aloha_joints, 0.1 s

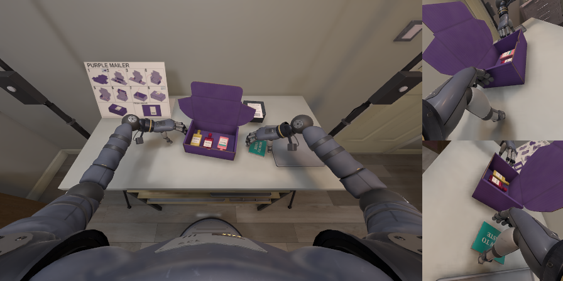R joints 27 46 -33 93 81 -68 -49, 502 -234 330, -1 2 -100, 35 94 1, 92, tips 15 -7 125, 21 100 126, 4 100 126, -13 101 121, -27 98 106. L joints 29 30 -22 73 91 -71 -69, 561 172 332, 4 -38 -92, -31 88 -37, 77, tips 15 -1 124, 21 -93 125, 4 -93 125, -12 -94 121, -28 -95 107. Torso joints 743. Base. Head 0 54. Camera 123 0 919, 58 0 -81, 0 -100 0
[0.506, 0.515, -0.382, 1.272, 1.594, -1.241, -1.206, 0.81, 0.015, -0.001, 0.124, 0.021, -0.093, 0.125, 0.004, -0.093, 0.125, -0.012, -0.094, 0.121, -0.028, -0.095, 0.107, 0.476, 0.809, -0.583, 1.622, 1.409, -1.183, -0.862, 0.96, 0.015, -0.007, 0.125, 0.021, 0.100, 0.126, 0.004, 0.100, 0.126, -0.013, 0.101, 0.121, -0.027, 0.098, 0.106, 0.743, 0.000, 0.000, 0.000, 0.000, 0.951]

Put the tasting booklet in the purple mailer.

[0.506, 0.515, -0.382, 1.271, 1.594, -1.242, -1.206, 0.81, 0.014, 0.000, 0.124, 0.021, -0.093, 0.125, 0.004, -0.093, 0.125, -0.012, -0.094, 0.121, -0.028, -0.095, 0.107, 0.471, 0.804, -0.586, 1.611, 1.406, -1.176, -0.871, 0.96, 0.015, -0.006, 0.124, 0.021, 0.100, 0.126, 0.004, 0.100, 0.126, -0.013, 0.100, 0.121, -0.028, 0.100, 0.105, 0.743, 0.000, 0.000, 0.000, -0.002, 0.950]
